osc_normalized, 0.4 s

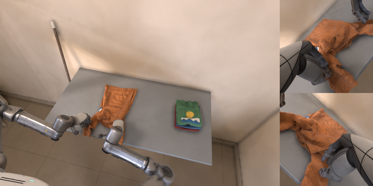R 559 -113 49, 4 1 -100, 98 18 4, 19, tips 16 33 134, 25 68 136, 6 68 136, -11 69 131. L 550 102 49, 3 -1 -100, -94 33 -3, 0, tips 18 -48 131, 19 -63 136, 7 -60 135, -11 -55 131. Base. Camera 99 -358 1104, 60 13 -79, 23 -97 1

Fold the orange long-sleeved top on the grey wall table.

[-0.001, 0.011, -0.087, -0.001, 0.005, -0.015, 0.21, -0.009, -0.049, 0.000, 0.000, 0.049, 0.000, 0.000, 0.050, 0.000, 0.000, 0.050, 0.000, 0.000, 0.000, 0.000, 0.000, 0.000, 0.000, 0.99, 0.000, 0.000, 0.000, 0.000, 0.000, 0.000, 0.000, 0.000, 0.000, 0.000, 0.000, 0.000, 0.000, 0.000, 0.000]
